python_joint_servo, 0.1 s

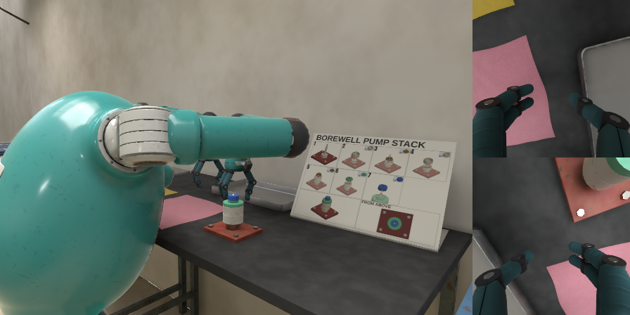R joints 103 31 -70 97 88 -93 -90, 430 38 64, 0 0 -100, -100 5 0, 54, tips 0 -36 146, 12 35 147, -12 35 146. L joints 88 80 -66 117 -86 86 57, 435 259 64, -1 0 -100, 100 -3 -1, 54, tips 0 36 145, 12 -35 146, -12 -35 146. Torso joints 438. Base. Camera -121 -859 356, 51 84 -15, 86 -52 1
right.servo_j([1.796, 0.539, -1.224, 1.692, 1.534, -1.615, -1.568])
right.gripper.move(0.054)
right.move_thumb(0.000, -0.036, 0.146)
right.move_index(0.012, 0.035, 0.147)
right.move_middle(-0.012, 0.035, 0.146)
left.servo_j([1.544, 1.388, -1.159, 2.043, -1.501, 1.501, 0.988])
left.gripper.move(0.054)
left.move_thumb(0.000, 0.036, 0.145)
left.move_index(0.012, -0.035, 0.146)
left.move_middle(-0.012, -0.035, 0.146)
torso.move(0.438)
base.move(0.000, 0.000, 0.000)

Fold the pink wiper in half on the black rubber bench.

right.servo_j([1.796, 0.540, -1.224, 1.697, 1.534, -1.615, -1.562])
right.move_index(0.012, 0.035, 0.146)
right.move_middle(-0.012, 0.034, 0.146)
left.servo_j([1.544, 1.391, -1.158, 2.049, -1.500, 1.500, 0.991])
left.move_thumb(0.000, 0.037, 0.145)
base.move(-0.002, 0.000, 0.003)
